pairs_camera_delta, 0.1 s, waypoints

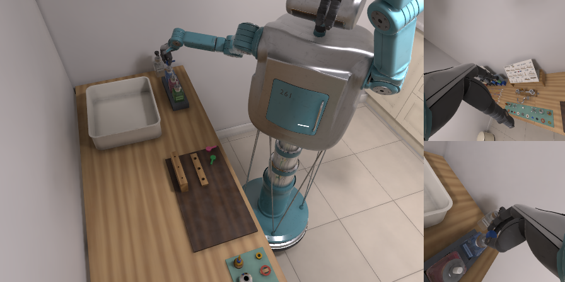R -239 -429 1682, -2 64 77, -61 -62 50, 16, tips 15 31 124, 24 60 125, 6 63 124. L 217 -237 567, -9 77 63, 46 -52 71, 96, tips 15 12 123, 21 -106 124, 4 -106 125. Base. Camera 1133, 0 -66 -75

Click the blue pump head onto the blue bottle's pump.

R: position x=+1 y=+7 z=+8 rotation rx=-0.5 ry=+0.5 rz=-0.2 grip=-15 thumb thumb_x=+3 thumb_y=+32 thumb_z=-14 index index_x=-3 index_y=-14 index_z=-6 middle middle_x=+0 middle_y=-15 middle_z=-6 | L: position x=-2 y=-2 z=+1 rotation rx=+0.3 ry=+0.5 rz=-0.4 | base forward=+1 left=+0 turn_left=+0.0
